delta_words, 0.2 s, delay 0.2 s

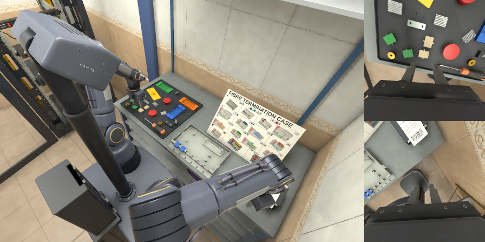R 243 651 203, 0 100 0, 28 0 -96, 26. L -265 814 842, 0 100 -1, 83 -1 -56, 46. Base. Camera 902, 2 76 65, 100 -2 0

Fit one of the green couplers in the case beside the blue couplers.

L left 39 down 16 away 40 ccw 13 B500500500
